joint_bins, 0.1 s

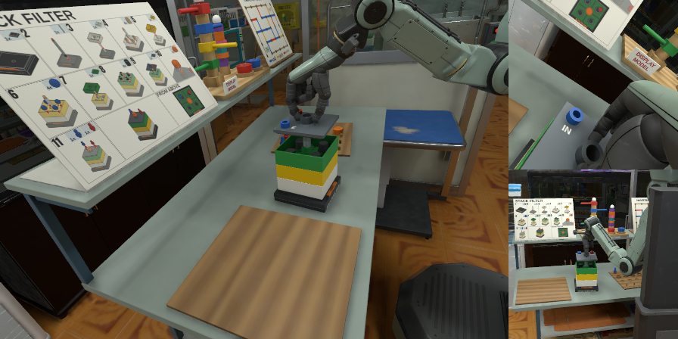R joints -36 16 108 -21 -91 28, 577 286 243, 3 0 -100, 100 1 3, 15, tips 20 34 148, 20 81 150, 8 54 76, -13 52 68. Torso joints 834. Base. Camera 316 914 494, 50 -70 -50, -85 -52 -12

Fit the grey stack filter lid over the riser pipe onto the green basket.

128 128 127 128 129 128 0 128 128 128 128 128 128 128 128 128 128 128 128 128 128 128 128
